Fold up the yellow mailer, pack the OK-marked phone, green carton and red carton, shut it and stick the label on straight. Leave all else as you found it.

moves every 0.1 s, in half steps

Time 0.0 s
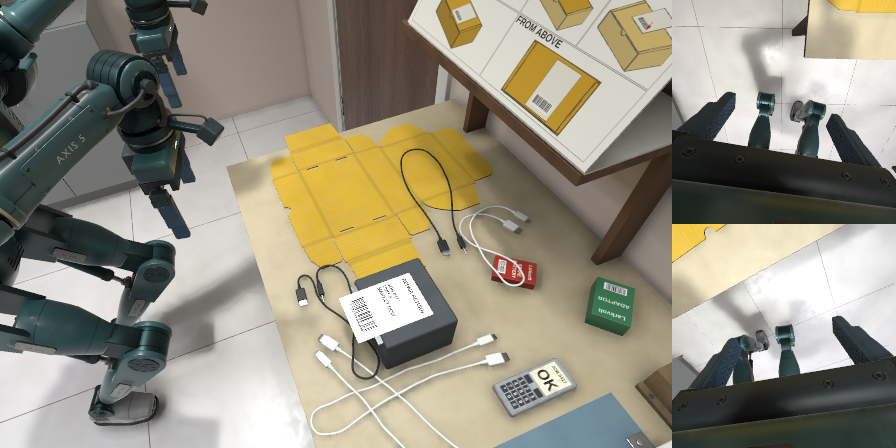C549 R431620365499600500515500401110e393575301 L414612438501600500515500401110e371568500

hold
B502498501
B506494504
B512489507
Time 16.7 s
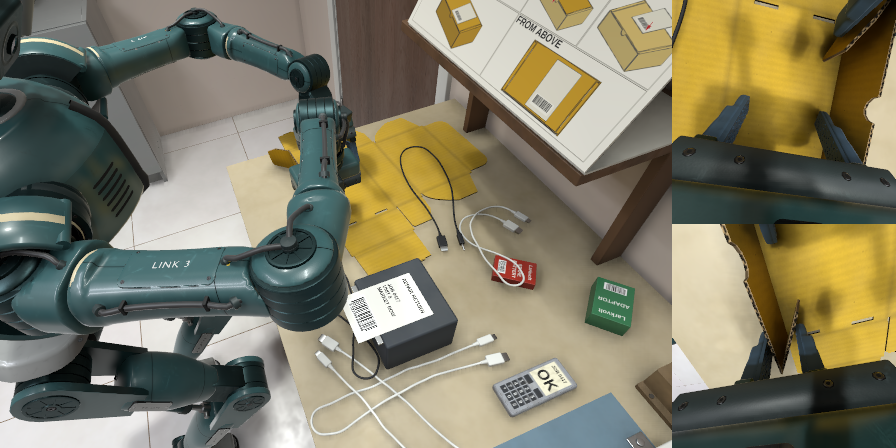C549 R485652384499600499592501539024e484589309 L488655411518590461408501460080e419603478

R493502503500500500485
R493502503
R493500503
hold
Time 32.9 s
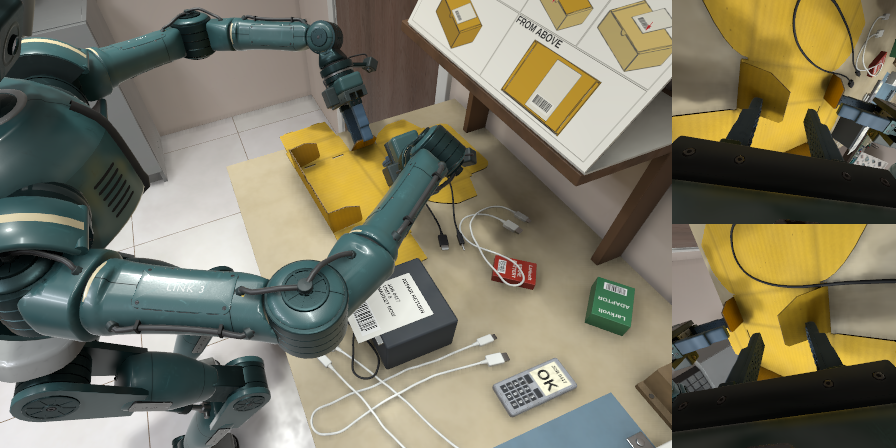C549 R516644400478578559531563429055e484603308 L503644432531577444532437430056e414605482

R529464435486498497500 L469464564514502508500
R526478434478498493505e500464483 L466480562520502512505
R522492436472498489500e497462486 L465492559525502514500
R519498437470498488506e499466492 L463500553528502517507e493466509
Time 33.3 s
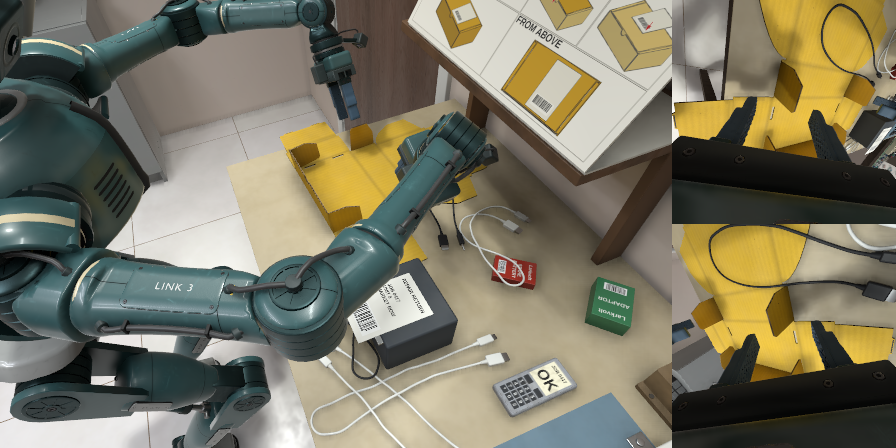C549 R522641386482588545536548420068e483595304 L495640445523587457536451420068e410599485

R513508435468498489500 L457506551531502518500e490464506
R509512434468500489500 L455510550530500516500
R504518434467500487500 L454518548531500518500
R500520438467498487500e496476484 L453522540531500518500
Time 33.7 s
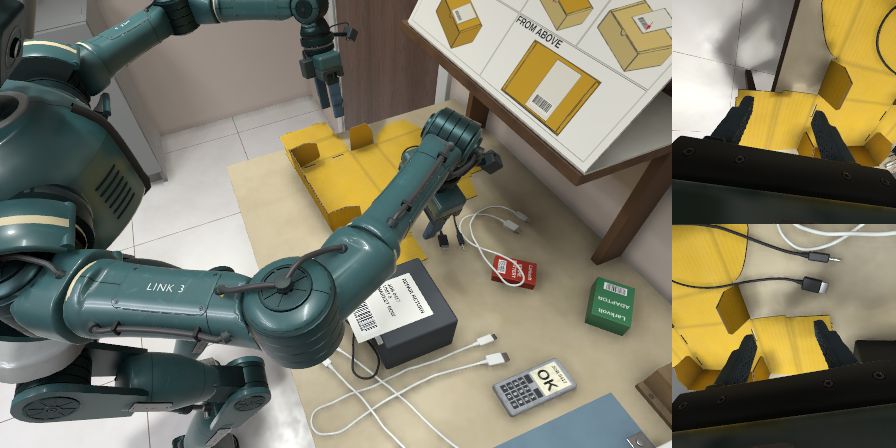C549 R523643372490597522540525412070e482591301 L486643455511597478540475412070e407593487

R489532449470500488500 L455532522530502516500
R481540462472500489500 L459542510527500513500
R481542477480500493500 L470542501519500510500
R489534489490500495500 L485534499510500505500
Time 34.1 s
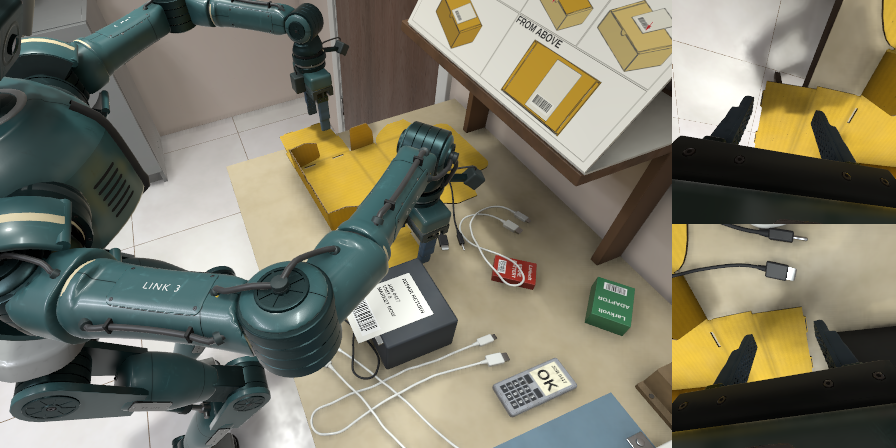C549 R519651364496600505541506409070e482590298 L478651457503600495541494409070e406592488

R496520495 L493518498
L497506499
hold
hold
R498508501 L502510499
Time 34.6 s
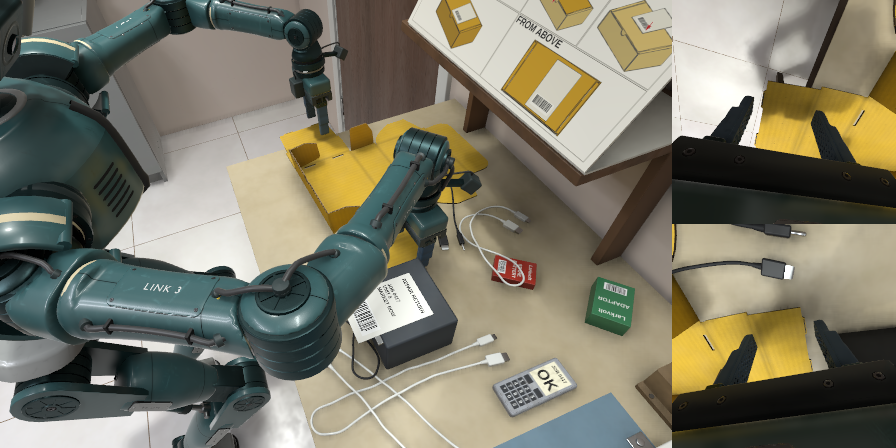C549 R519653364497600504541505409070e482590298 L478652457503600496541495409070e406593488

R498518501 L502518499
R498522501 L502522499
R499520503 L501518497
R496512506 L504512494
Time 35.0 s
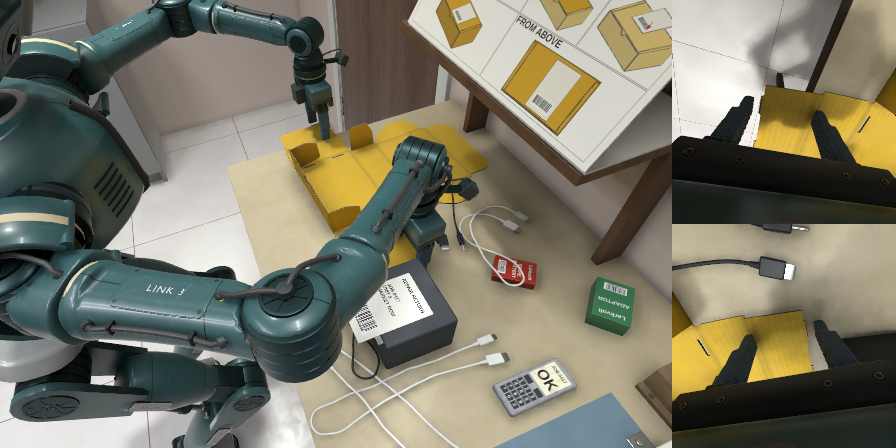C549 R519657364497600504541505409070e482592298 L478656457503600496541495409070e407595488

R495504510 L505504490
R494504511500500500500 L505502490
R494502513 L503502492
R495498508 L503496497
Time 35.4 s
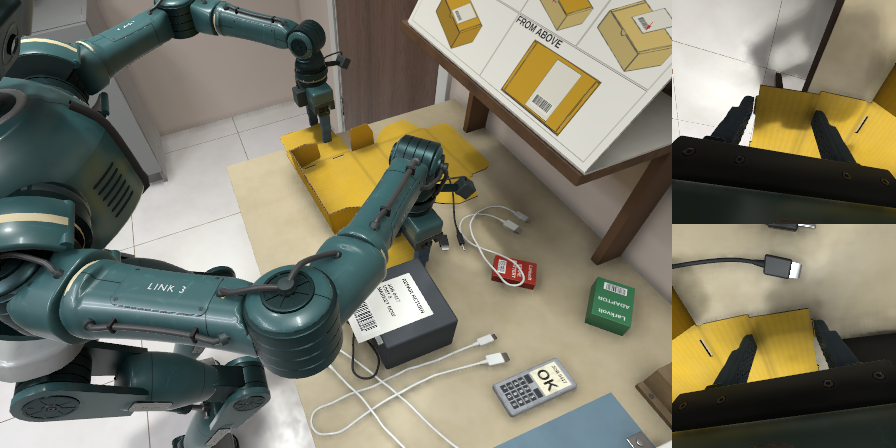C549 R518657365498600503541504409071e482592299 L479657455503600496541495409070e408595487

R497490508 L501490497
R497482508 L502482495500502500500
R497474508 L503474492
R495472510 L505472490
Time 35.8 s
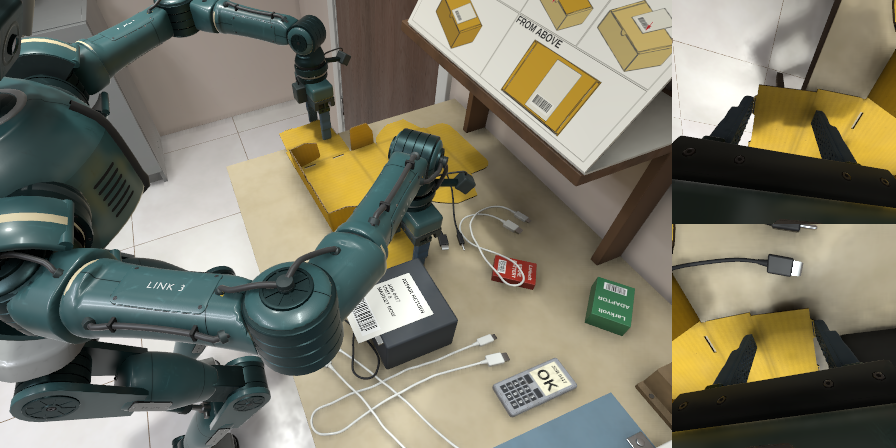C549 R518654366497600503541504409070e482591299 L479654455502600496541496409071e408594486

R492470514 L506470487
R492470518e499478509 L508470482
R490470523e501482513 L509470479
R489474526e501488514 L510474477
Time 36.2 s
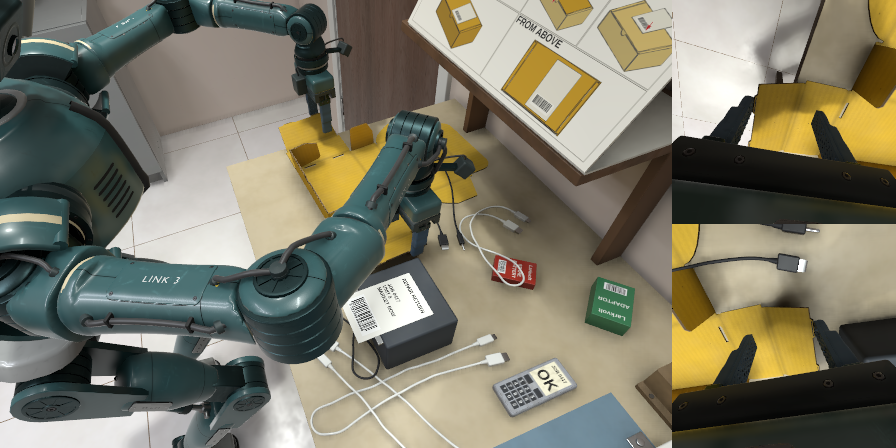C549 R517648368498600503541504409071e482588301 L480647453502600497541496409071e409591485

R491482521 L509480479
R503498492508500505500 L498498505490500495500
R515518466516500509500 L485518534484500493500e458512529
R518540463518500508500 L481540540482500492500
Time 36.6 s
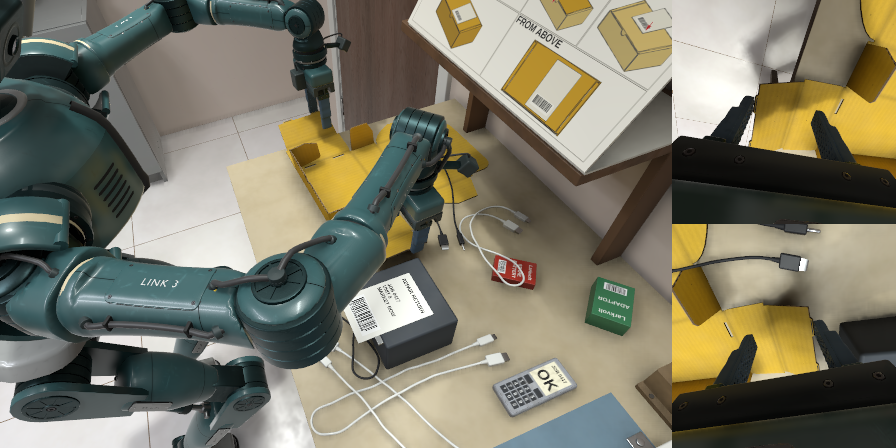C549 R518647367495599509540510409070e482589298 L479647455504600491541490409070e406592487

R513548473515500505500 L487548527486500492500
R506534487508500503500 L493536516492500497500
R502512495
hold
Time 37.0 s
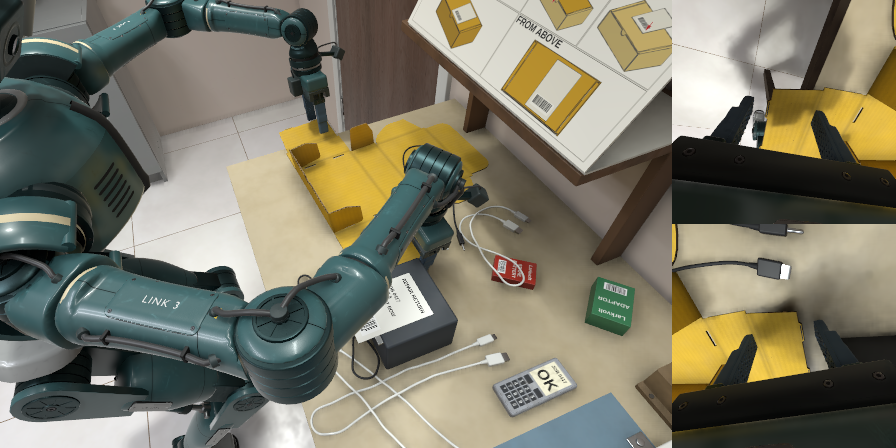C549 R519654363492599515540517410070e481593293 L477654458507599484540483410070e402596490

hold
R497506508 L505506492
R493510516 L509510484
R494508517505500502500 L508506482497500497500
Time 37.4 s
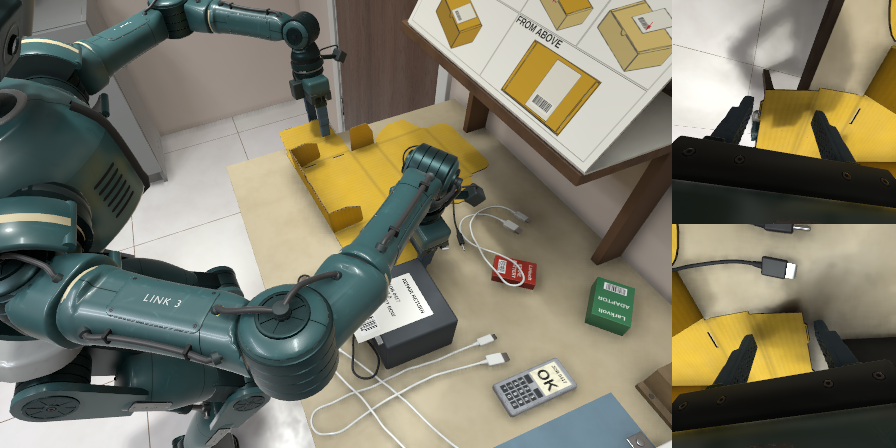C549 R518655365492598515540517410070e481594294 L479655456508598484540483410070e403596490

R495498515508500503500 L508498486492500495500
R495484510516500507500 L505484490484500493500
R495474510521500509500 L503474492479500491500
R497468508521500509500 L503468490479500491500
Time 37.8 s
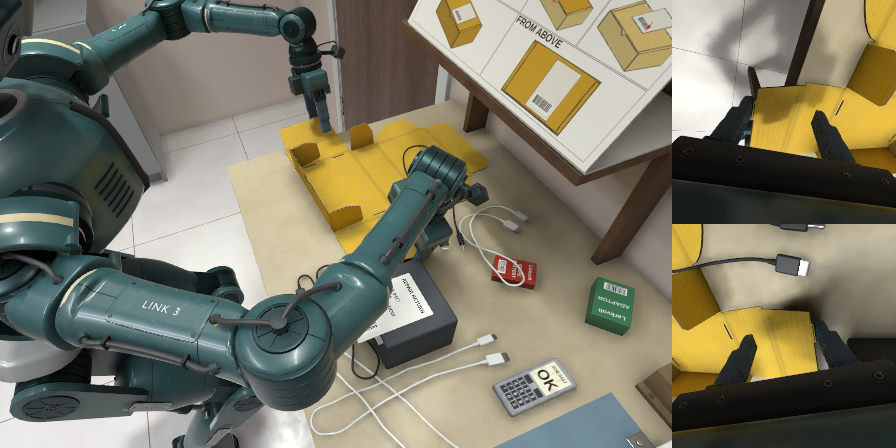C549 R518651367487595527538530413070e481595292 L479651454513595473539470413071e400597491

R495466510521498509500 L505466490479500491500
R494460513521498509500 L508460486479500491500
R491454516521500509500e496492489 L508454482479500491500
R490450523521500509500 L510450477479500491500
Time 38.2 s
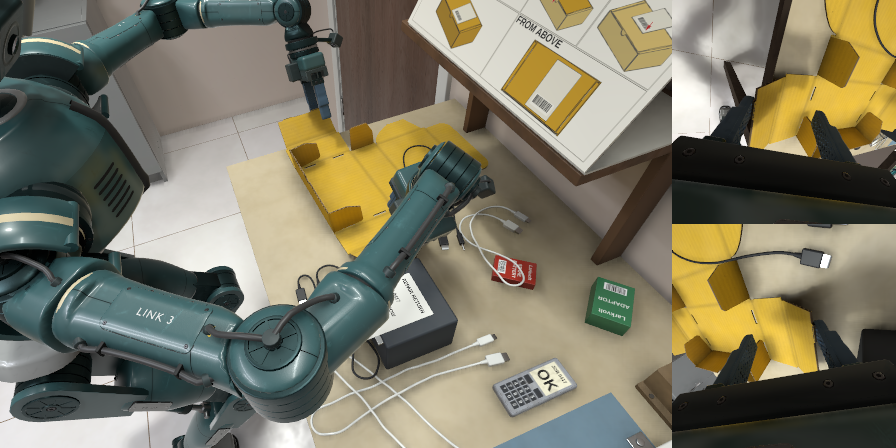C549 R516642370481589541536545419070e480595290 L481642451519589459536455419071e397598493

R486452531518500508500 L512452470482500492500
R482454541514500508500 L519454460484500493500
R475456551513500506486 L525456448486500492486e522488491
R475466552510500505500 L524466446490500495500
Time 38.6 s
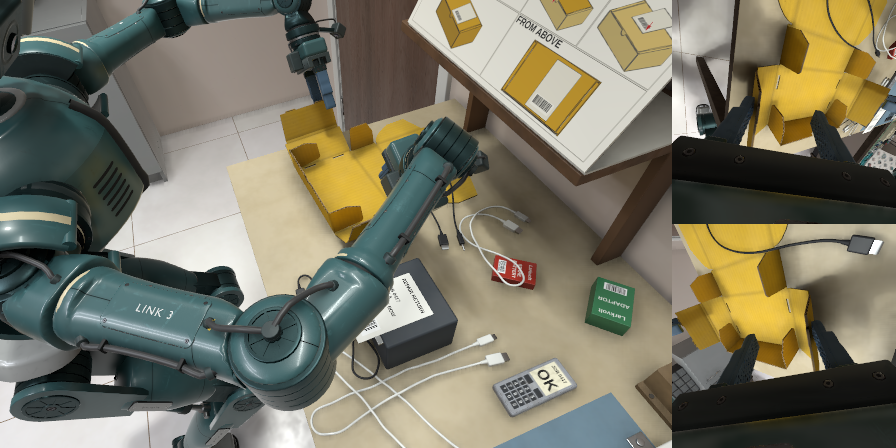C549 R512632379477583550534555424060e480593291 L485632442523583450534444424064e399596492

R476478554508500503480 L524478446495500498476
R474492560 L527490442497500499500
R474500560 L529500442
R475506552 L525508448
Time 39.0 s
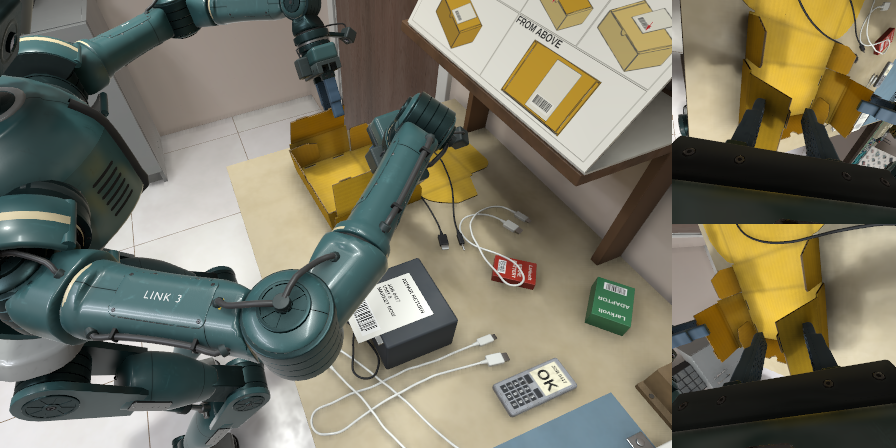C549 R507631391476582552533557425045e482593298 L490630430524582448534443425045e407595487

R481508540 L519510460
R497504508497500499500e501492508 L505504492502500499500
R513498473492500497500e496486489 L489498526505500502500e488486509
R530496439487500494500e492482473 L473494558513500506500
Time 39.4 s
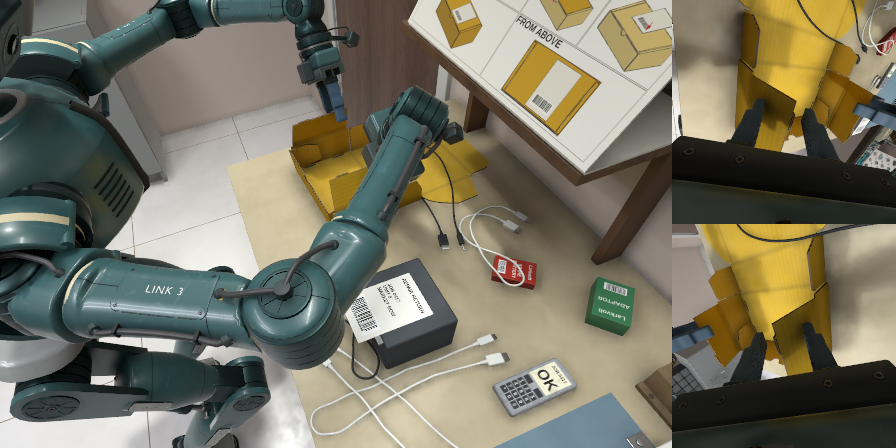C549 R507631391477585548535553423045e482591300 L490631431522584451534446423045e409595486

R540496416481500490496 L463494581518500508496
R543502411474500489500 L459502587524500512500
R544506419469500486496 L464506585530500512500
R542512454468500483500 L484506564532500505500
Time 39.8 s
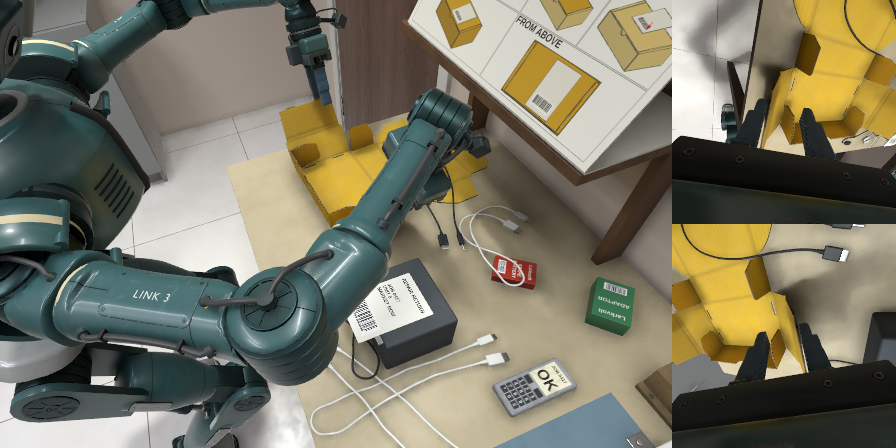C549 R516632373485594531539534414037e481588295 L483631448517593468538464415041e403591489

R542514492468502478495 L505502545533502498494e503476497
R536516533471502479500 L528500521532504490500e516472487
R529518558473502480500 L544498502530504484500
R509524574478502483500 L553500492529504480500
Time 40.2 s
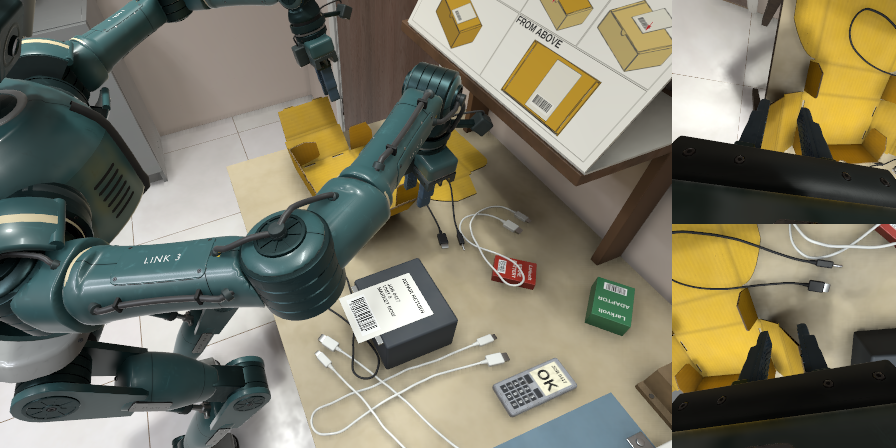C549 R523636381499599510541510409032e483584309 L489631452525596490533482407035e405586487

R493524582483500485500 L558500488529504480491
R487522567489500489500e497494574 L565506479526504484500
R491516549493500494500e494496552 L575516467522502485500
R496508523 L581526456518502486500
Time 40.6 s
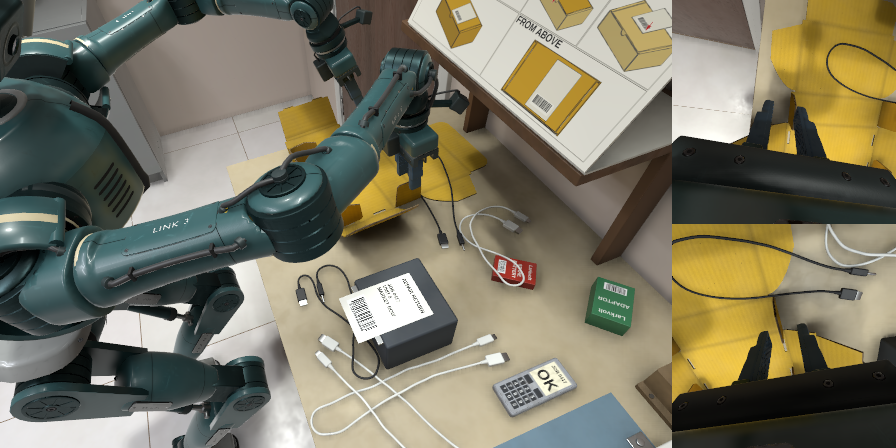C549 R521639393506600503541500409032e482583325 L504633446536593506529495404026e415584480

L584532452517502489500
L584540457510502492500
R500500500 L580548463505500496500
L569554473501500497500
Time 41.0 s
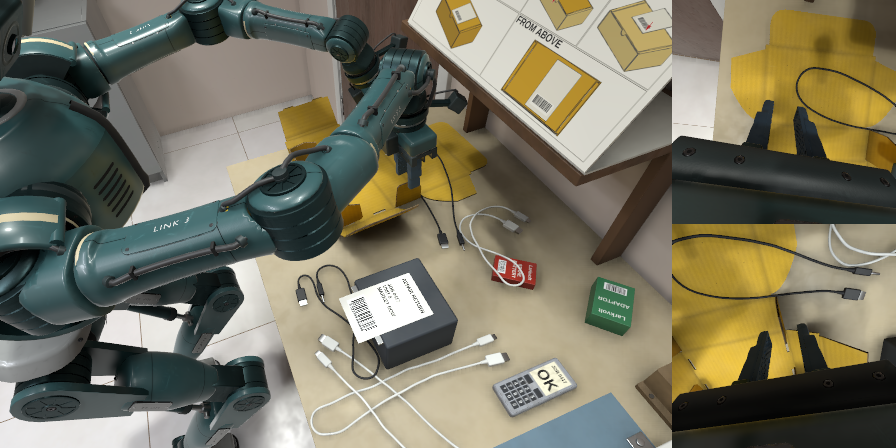C549 R521640394506600503541500409032e482583326 L522642437540591512528500404026e429589464

L557554480
L536544493
L519530499
hold
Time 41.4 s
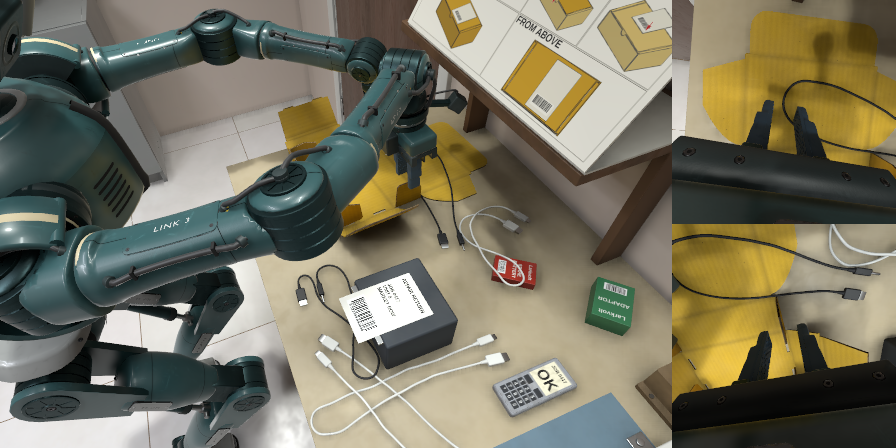C549 R521640394506600503541500409032e482583326 L528650435541591511528500404026e435595455

L502506499
hold
hold
R501526504 L508512505501494497500
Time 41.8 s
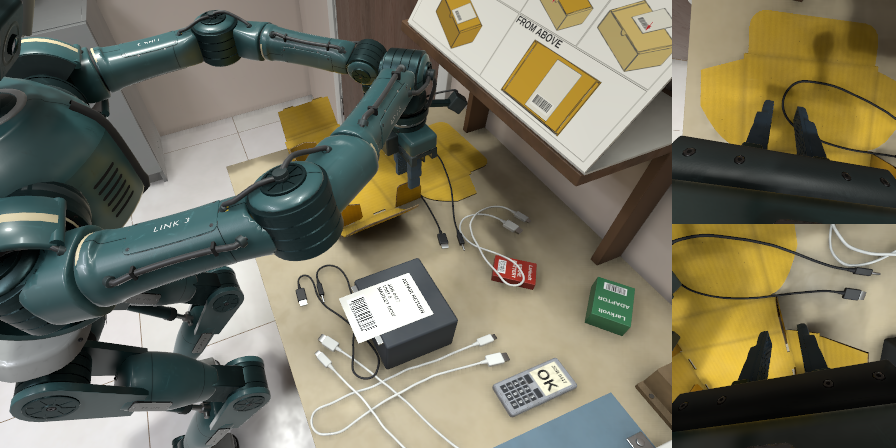C549 R521640394506600503541500409032e482583326 L529650436541590512528499404026e435596455

R503552507 L516522507503488497500
R505564507 L515526505501490497500
R505558507 L510520505
R501536504 L505510502500500500500
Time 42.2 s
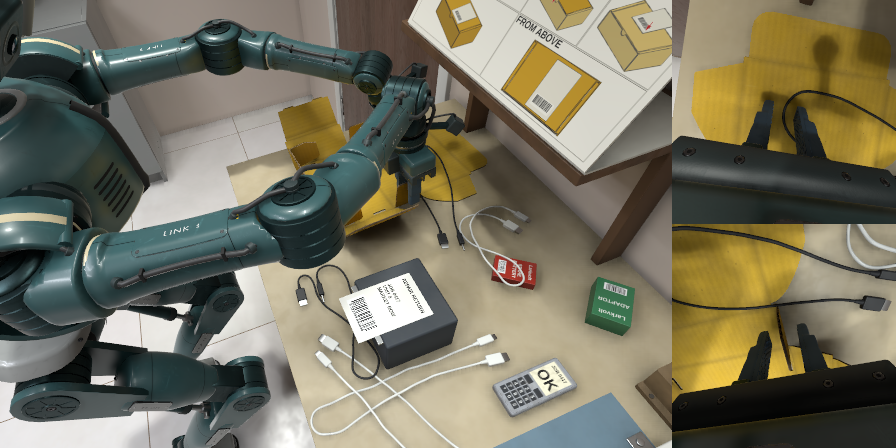C549 R522653395506600503541500409032e483590328 L531655437542590515533500406026e436598451

R499514503 L502502499
hold
R500500500500500500468 L500502500500500500474
hold
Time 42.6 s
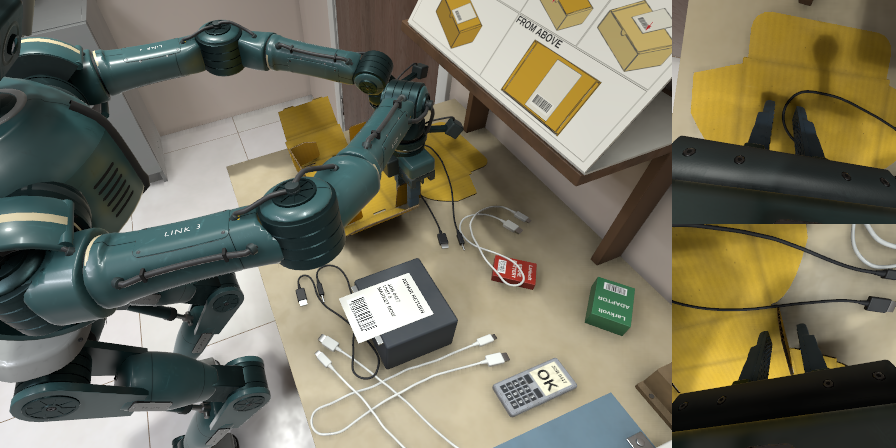C549 R522653395506600503541500409027e483591328 L532655437542590515533500406019e437599451

hold
hold
hold
hold
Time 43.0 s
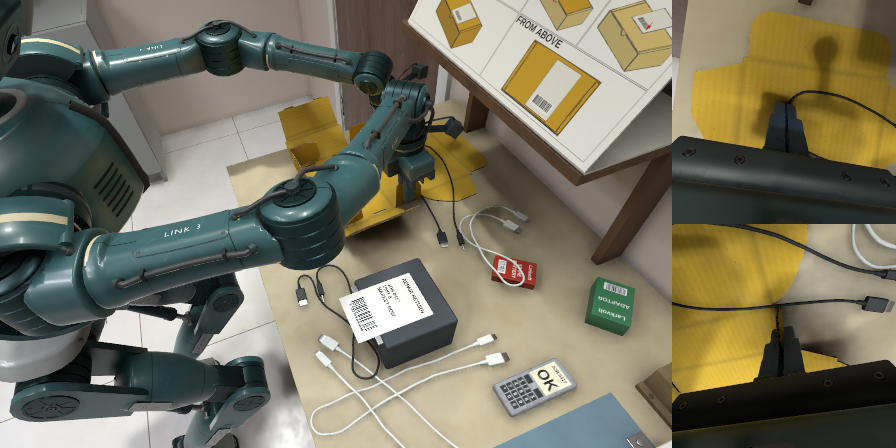C549 R522653395506600503541500409002e483591328 L532655437542590515533500406001e437599451

hold
hold
L500498500
L499482498e499484503
L499460492497500497500e494474511
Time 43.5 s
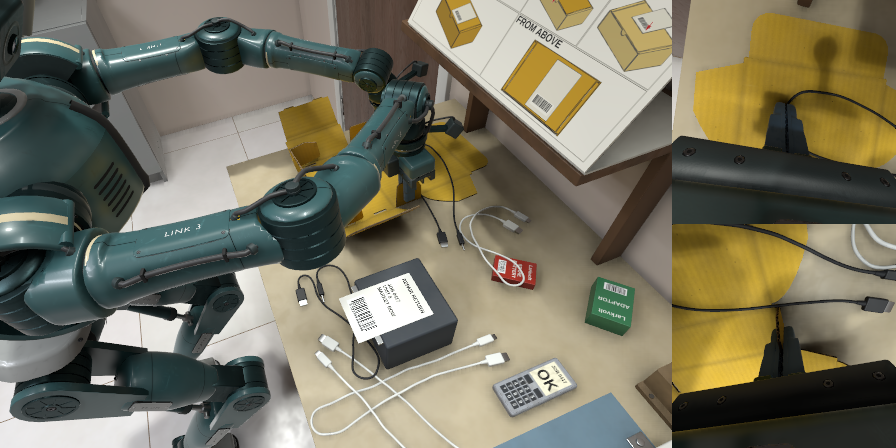C549 R522653395506600503541500409002e483590328 L531652436542589514533500406001e437597451

L503442486487500488500e487474528
L505434481478502483500e481476540
L507430478475502480500
L507434478475502480500
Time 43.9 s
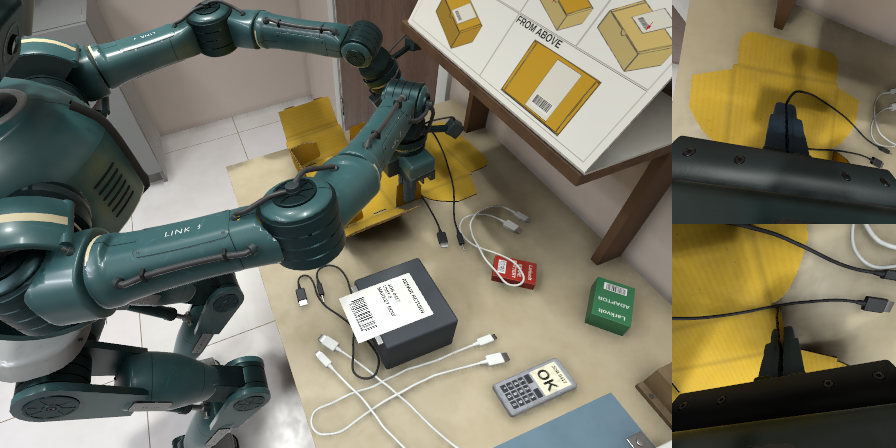C549 R522653395506600503541500409002e483591328 L532638432553585500531481407001e433592458

L504458488483500485500
L500486496
hold
hold
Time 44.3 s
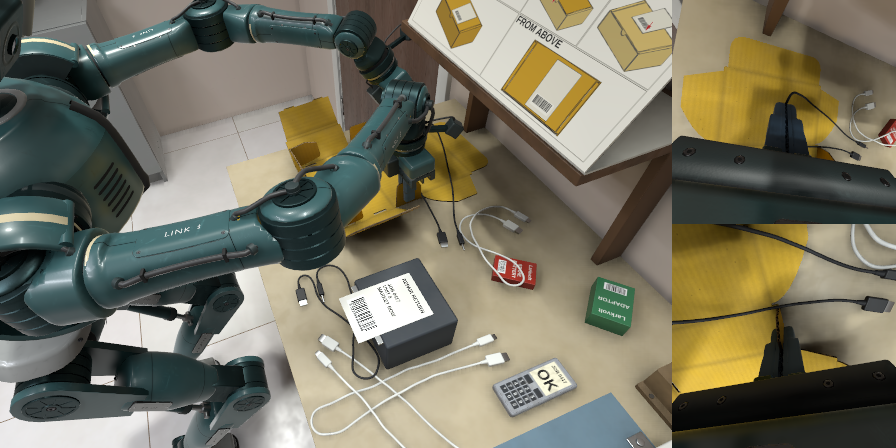C549 R522653395506600503541500409002e483591328 L532635431557582496530475408001e431591462

R490500497
R476500492
R456500485e503482469
R441500480e503482458
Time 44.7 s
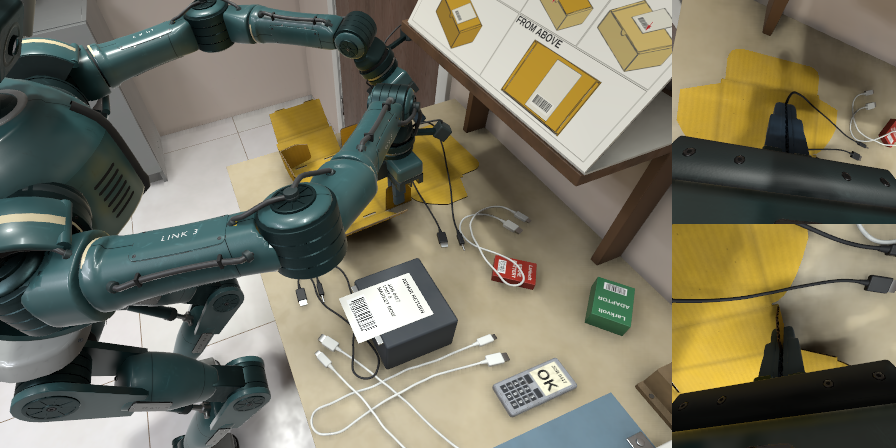C549 R515653393507600503541500409002e483589324 L532635431557582496530475408001e431592462

R429500478e502486456
R424500476
R422500475
R422500476
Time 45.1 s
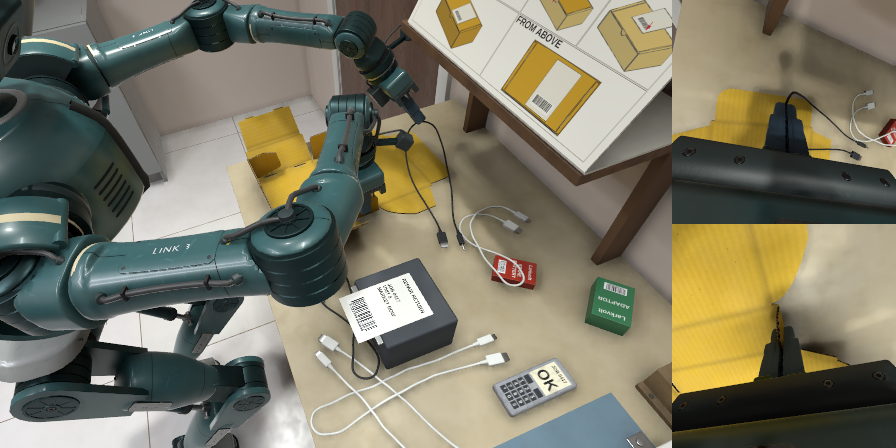C549 R499653388507600503541500409002e484586314 L532635431557582496530475408001e431592462

R422500476
R422500476
R429500476e496486484
R434500480 L501504502501500502500
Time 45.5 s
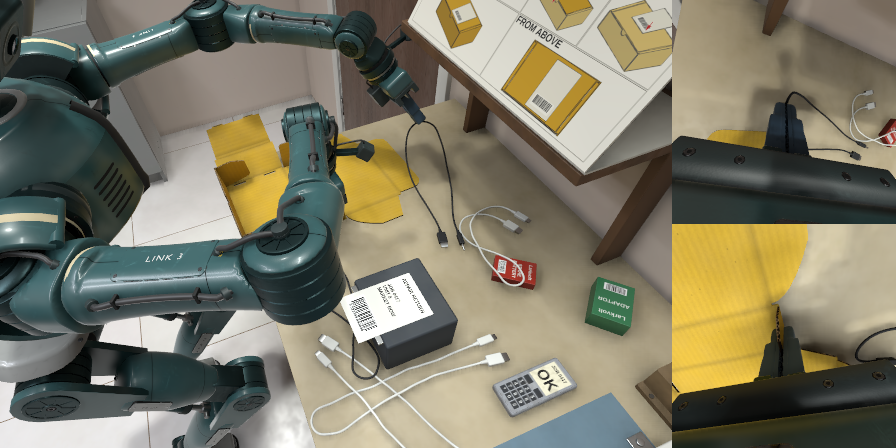C549 R483653383507600503541500409002e483584308 L532635431557582496530475408001e431591462

R449500485 L500518506508500505500
R468500489 L501538513517500511500
R484500493 L499552520525498514500
L500558522527498513500
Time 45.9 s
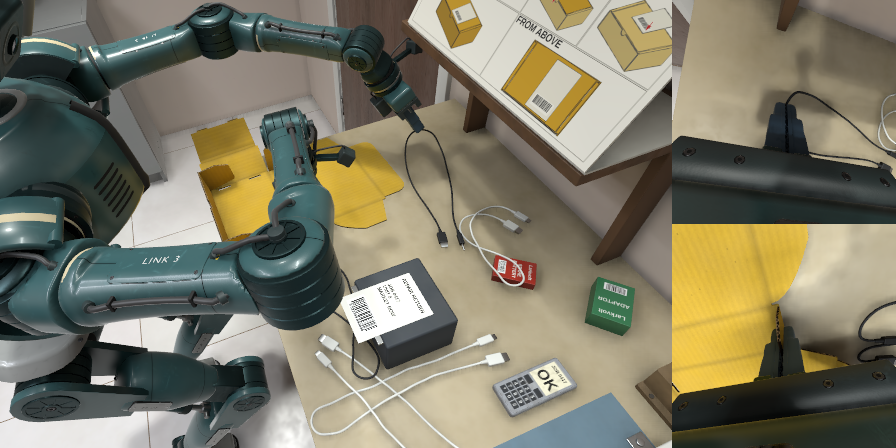C549 R476653381506600503541500409002e483583307 L533643434550586508532490406001e434593457

L502560521521498511500
L503562518514500508500
L502546512
L504528505e503508492
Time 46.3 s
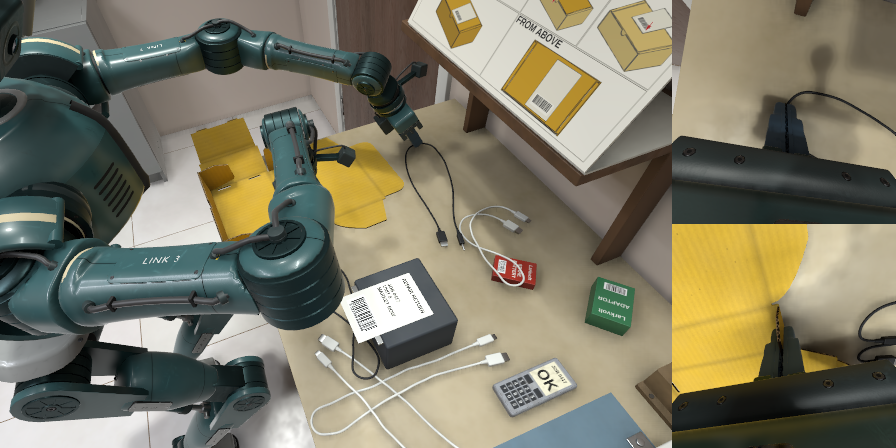C549 R476653381506600503541500409002e483583307 L533655437546587515532499405001e436598452

L503512503
hold
hold
L500500500500498500516
hold
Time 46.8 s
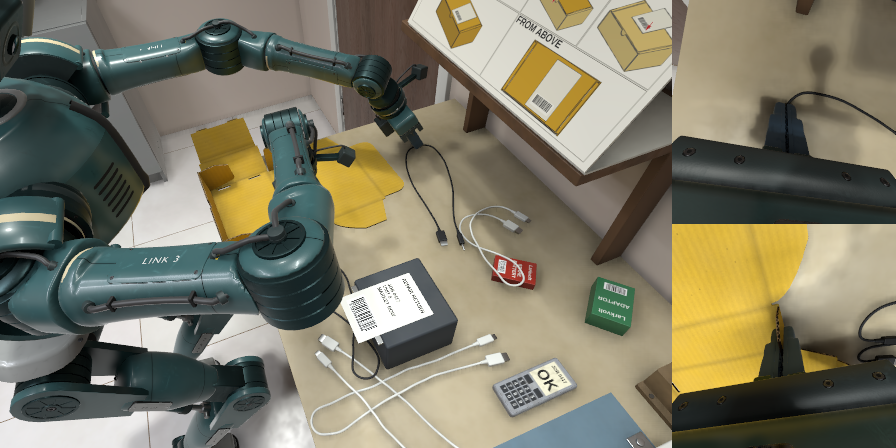C549 R476653381506600503541500409002e483583307 L533656437547587516533499406004e436598451

hold
hold
L498498501
L490482497501500502500
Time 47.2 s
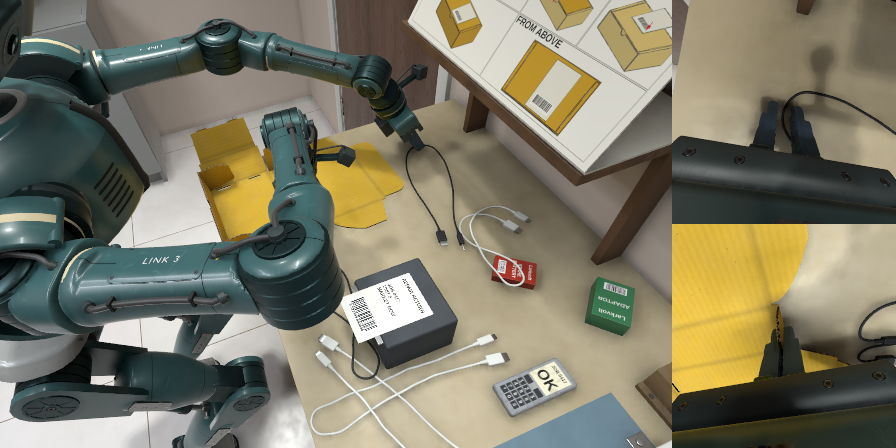C549 R476653381506600503541500409002e483583307 L533656437546587516533499406017e436598452

L476464494499500503500
L451450491497500508500
L427444488493500516500
R498500501499500498500 L415448490492500523500
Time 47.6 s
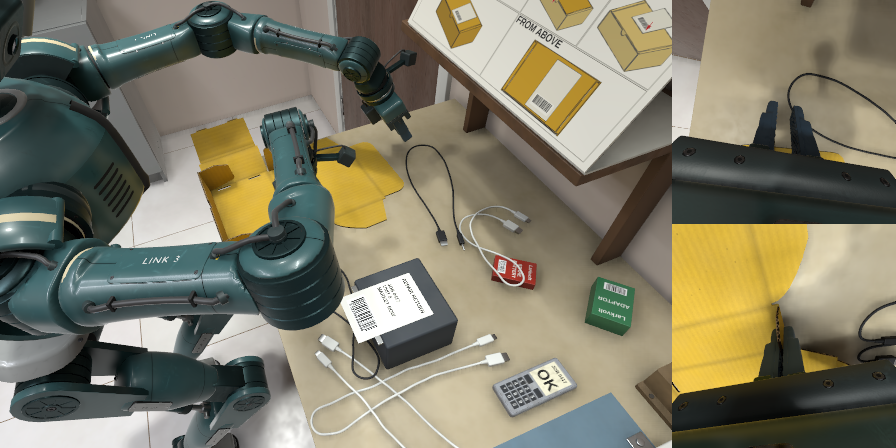C549 R476653381506600503541500409002e483583307 L524646436541590514533499406017e432592460

L412456493489498528504e472464539
L411466496486498531500e473470534
L410474500486498535500
R500498500505500492500 L411476502485498538500
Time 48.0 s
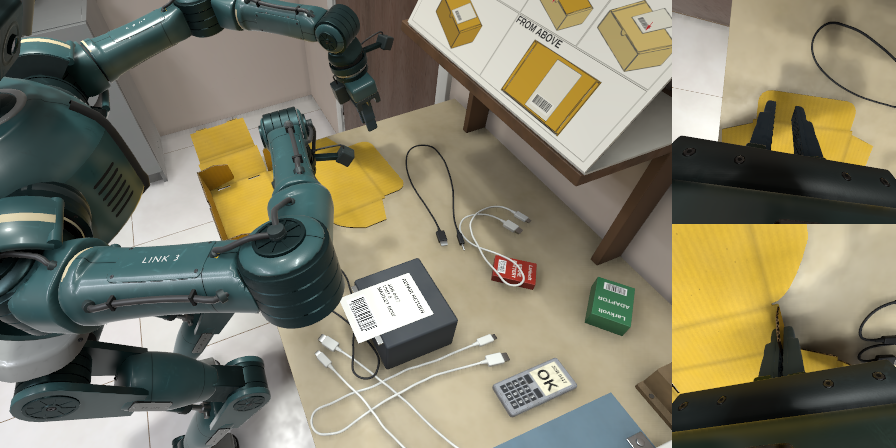C549 R476653381507600503541500409002e483583307 L505638435521598507535499406021e426586468

R500494500510500481500 L415476501485498538503
R505494502510500477500 L424486497486498535500
R516496507508500477500 L435496497486498535500
R534496515508500482500 L443504496485496538500
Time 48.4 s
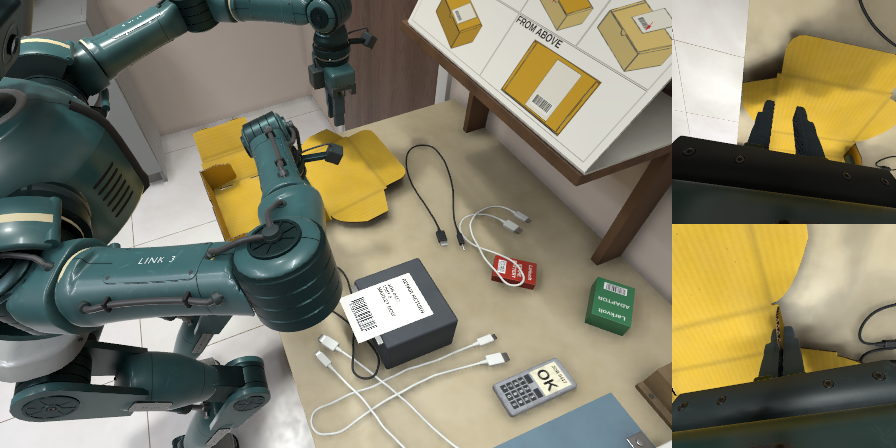C549 R478652382521597509541499409002e482582306 L488635436495600497537499407024e424586471

R549496522507500484500 L448506494485496538506
R555498526506500487500 L452508493484498536500e505512496
R550498524507500484500 L455508496486498535500e508508493
R534498515509500479500 L466508496486498535500e511506485
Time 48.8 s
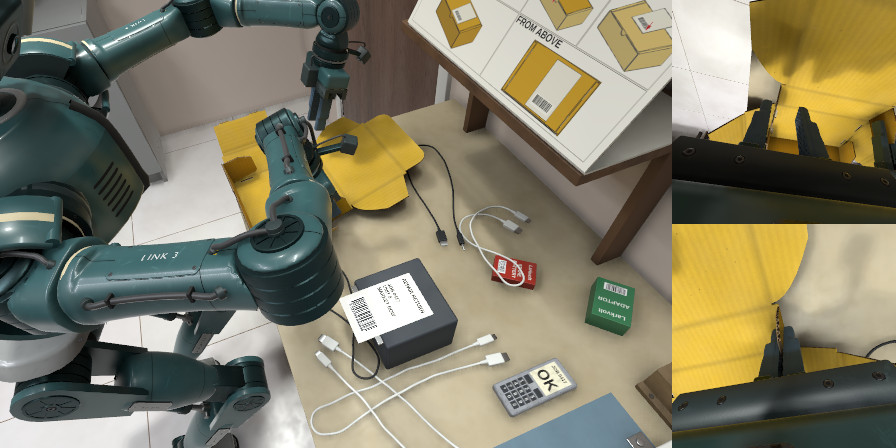C549 R488651387530594513541499409002e482582307 L478636435469594486540499408030e425588471

R516496507511500474500 L474510495485498534500e517500478
R504496500513500473500 L483508496489498526500e519496478
R497496499512500476500e498496494 L490504497492498518500e513498484
R497498499507500484500 L495502498495500510500e509506490
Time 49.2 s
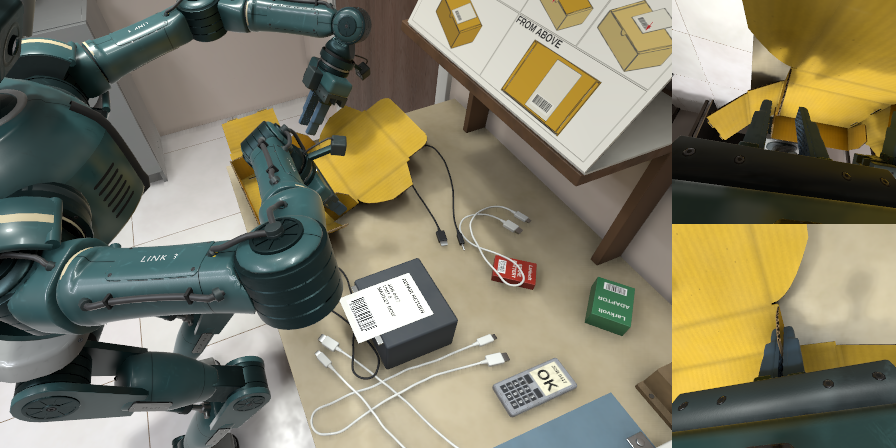C549 R490650387546586520541500409002e482582306 L473638434451584478541500409030e428588466

hold
hold
hold
L487524494
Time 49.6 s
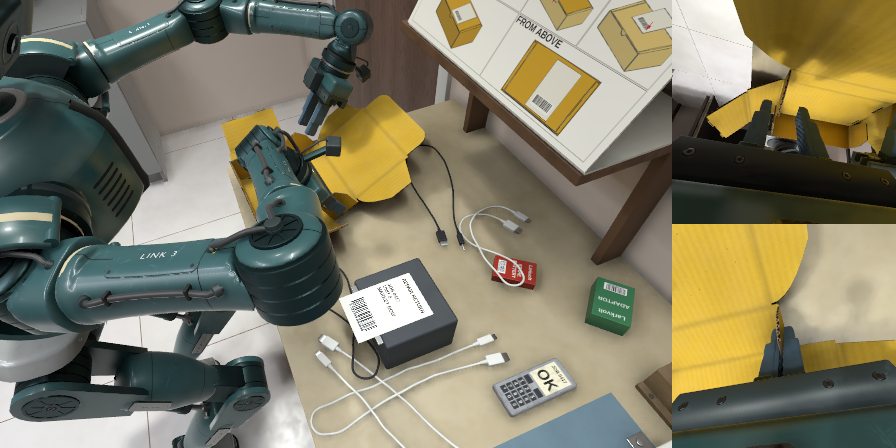C549 R490650387548585521541499409002e482581307 L473638434449583477541500409030e428589466

L472546489502498499500
L467554487
L469548486
L479532491
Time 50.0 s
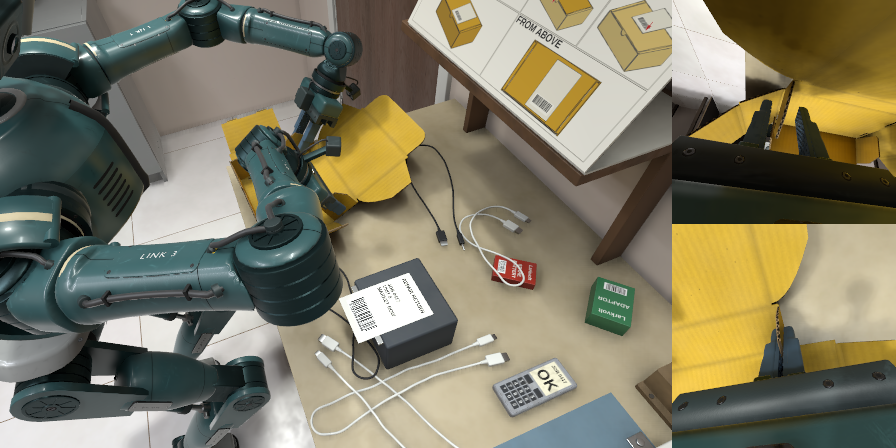C549 R490650387548585521541499409002e482581307 L467648431450584478541500409030e425594471

Le499498503
hold
L502498499500500500470
L500500500
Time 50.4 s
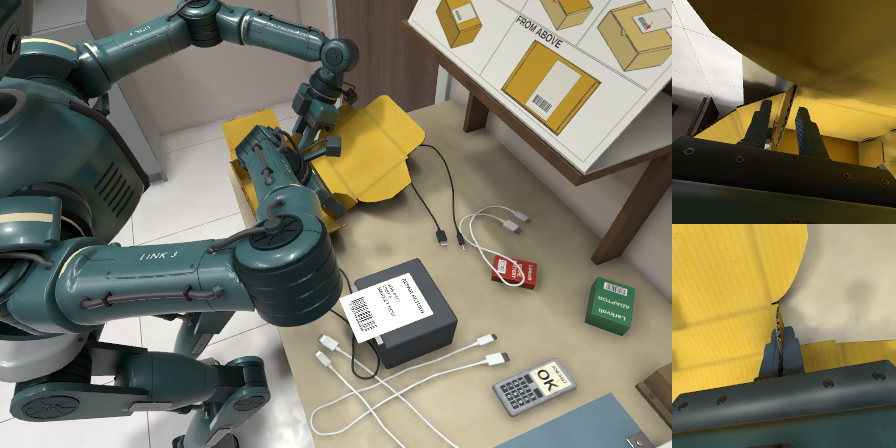C549 R489650387548585521541499409002e482582307 L466650431450584477542500409028e424593472

hold
hold
hold
hold
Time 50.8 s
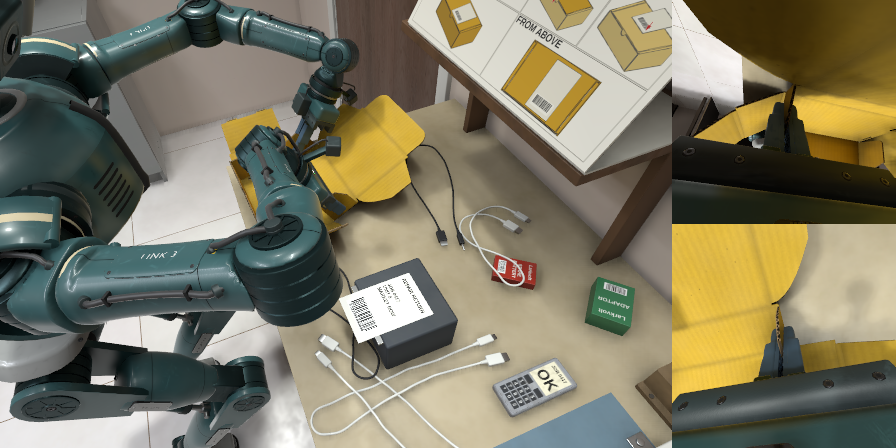C549 R489650387548585521541499409002e482582307 L466650431450583477541500409003e424593472

R502500499501500497500 L503500501
R512500504 L510500505
R523500510 L521500511
R540500519 L540500519
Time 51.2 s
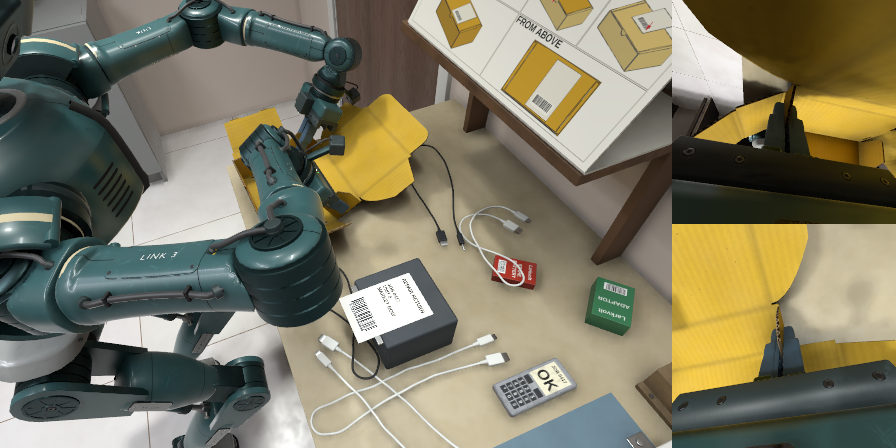C549 R492650388548585521541500409002e482582307 L468650432450584477541500409002e425594470

R550500524 L550500524
R544500519 L545500521
R531500514501500497524 L529500514
R516500507 L514500508500498500500
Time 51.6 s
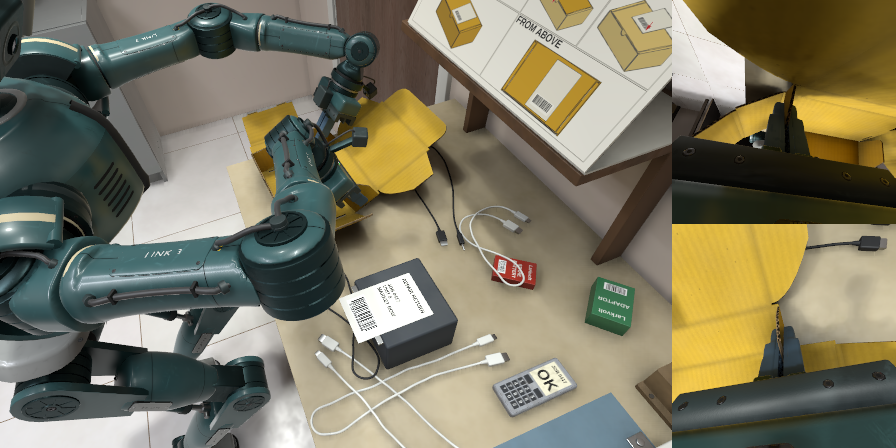C549 R501650392548585521541499409007e483583309 L477650436449583478541501409002e431595462

R506500504 L505502502
hold
hold
hold
